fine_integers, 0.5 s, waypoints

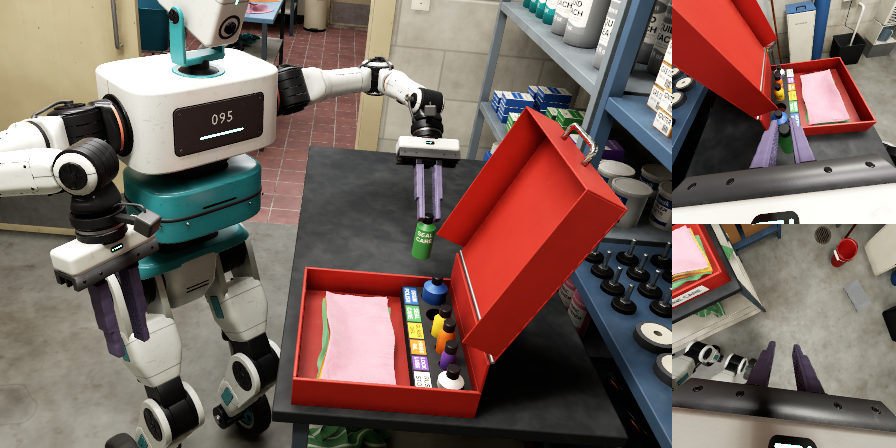R 434 -351 177, 17 3 -98, 21 -98 0, 32. L 456 295 178, 57 -49 -66, -65 -76 0, 21. Base. Camera 1078 -620 780, -60 62 -51, 68 73 9
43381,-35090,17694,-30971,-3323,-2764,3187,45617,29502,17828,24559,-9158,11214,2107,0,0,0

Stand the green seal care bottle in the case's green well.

43377,-35099,17685,-30969,-3325,-2768,3187,47130,21874,17894,24815,-8718,11283,1542,-4,6,1
